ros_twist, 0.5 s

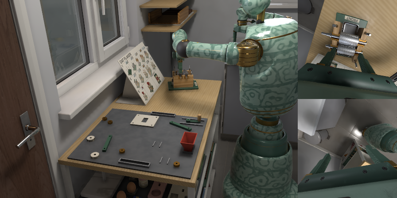R 324 -464 208, 1 0 -100, -86 50 0, 110. L 558 5 123, 0 0 -100, -54 84 0, 69. Base. Camera -279 1610 772, 51 -75 -43, -84 -54 -5

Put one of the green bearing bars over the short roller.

right_twist: {linear: {x: 0.000, y: 0.000, z: 0.000}, angular: {x: 0.00, y: 0.00, z: 0.00}}
right_gripper: {position: 0.110}
left_twist: {linear: {x: -0.125, y: 0.163, z: 0.001}, angular: {x: 0.00, y: -0.01, z: -0.28}}
left_gripper: {position: 0.026}
cmd_vel: {linear: {x: 0.000, y: 0.000}, angular: {z: 0.000}}
